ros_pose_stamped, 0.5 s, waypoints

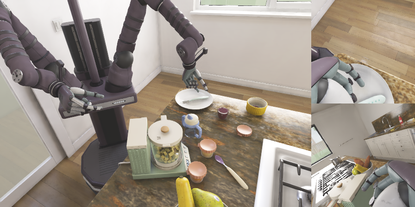R 531 39 225, 14 90 -41, 99 -11 9, 47, tips 15 -2 140, 15 85 141, 7 35 80, -9 32 70, -22 32 63. L 375 544 65, 50 34 -80, 83 5 55, 49, tips 16 3 139, 15 -87 141, 6 -35 79, -9 -33 70, -22 -31 62. Camera 1159 102 627, -79 19 -59, 28 96 -7
right_pose: {position: {x: 0.5313, y: 0.0393, z: 0.2246}, orientation: {x: -0.611, y: -0.578, z: -0.429, w: 0.331}}
right_gripper: {position: 0.0468}
right_thumb: {thumb_x: 0.0152, thumb_y: -0.0018, thumb_z: 0.1397}
right_index: {index_x: 0.0150, index_y: 0.0854, index_z: 0.1406}
right_middle: {middle_x: 0.0066, middle_y: 0.0347, middle_z: 0.0795}
right_ring: {ring_x: -0.0090, ring_y: 0.0319, ring_z: 0.0703}
right_little: {little_x: -0.0224, little_y: 0.0318, little_z: 0.0626}
left_pose: {position: {x: 0.3753, y: 0.5441, z: 0.0648}, orientation: {x: 0.616, y: 0.720, z: 0.307, w: 0.087}}
left_gripper: {position: 0.0492}
left_thumb: {thumb_x: 0.0156, thumb_y: 0.0030, thumb_z: 0.1392}
left_index: {index_x: 0.0152, index_y: -0.0874, index_z: 0.1407}
left_middle: {middle_x: 0.0065, middle_y: -0.0349, middle_z: 0.0794}
left_ring: {ring_x: -0.0086, ring_y: -0.0325, ring_z: 0.0701}
left_little: {little_x: -0.0223, little_y: -0.0314, little_z: 0.0624}

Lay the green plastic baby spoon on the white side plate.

right_pose: {position: {x: 0.5315, y: 0.0393, z: 0.2244}, orientation: {x: -0.611, y: -0.578, z: -0.429, w: 0.331}}
right_gripper: {position: 0.0471}
right_thumb: {thumb_x: 0.0152, thumb_y: -0.0017, thumb_z: 0.1398}
right_index: {index_x: 0.0151, index_y: 0.0857, index_z: 0.1407}
right_middle: {middle_x: 0.0066, middle_y: 0.0347, middle_z: 0.0796}
right_ring: {ring_x: -0.0091, ring_y: 0.0323, ring_z: 0.0706}
right_little: {little_x: -0.0223, little_y: 0.0321, little_z: 0.0625}
left_pose: {position: {x: 0.4686, y: 0.6255, z: 0.0943}, orientation: {x: 0.713, y: 0.531, z: 0.448, w: 0.095}}
left_gripper: {position: 0.0494}
left_thumb: {thumb_x: 0.0155, thumb_y: 0.0032, thumb_z: 0.1391}
left_index: {index_x: 0.0152, index_y: -0.0872, index_z: 0.1407}
left_middle: {middle_x: 0.0069, middle_y: -0.0353, middle_z: 0.0792}
left_ring: {ring_x: -0.0085, ring_y: -0.0325, ring_z: 0.0702}
left_little: {little_x: -0.0223, little_y: -0.0313, little_z: 0.0625}
